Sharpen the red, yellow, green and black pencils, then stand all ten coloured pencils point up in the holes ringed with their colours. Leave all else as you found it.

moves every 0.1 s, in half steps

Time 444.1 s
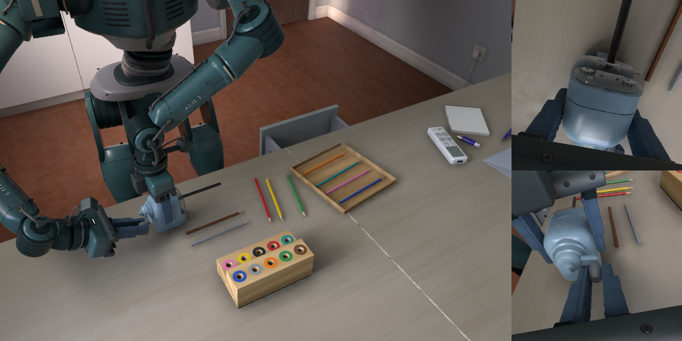C541 R440680413576542549554500416013e349622430 L446680426500600500554500416061e502589461

R470546547
R465510556
R470468547
R479438530
R497426503
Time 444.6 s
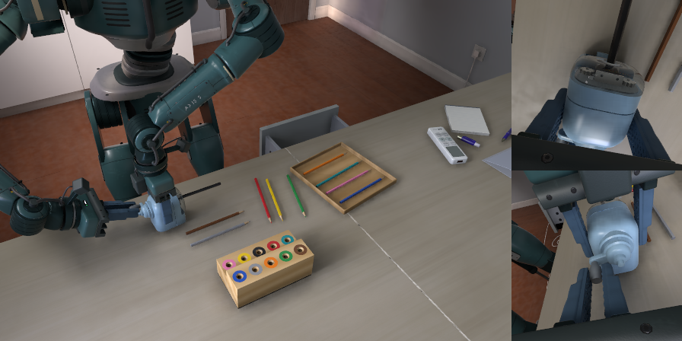C541 R433674424576543549555500416013e337619435 L446680426500600500555500416061e502589461

R512432478e497470481
R527460459e524488473
R535490449
R530530453
R520564468
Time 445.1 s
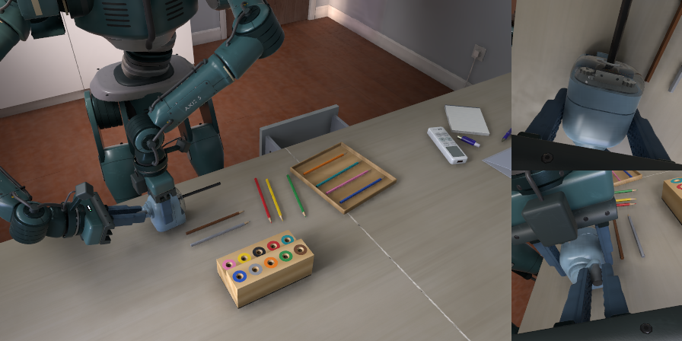C541 R441671412576542550555500416013e344618430 L446680426500600501555501416061e502589461

R501578499
R485574525
R472544544
R466512552
R470472547
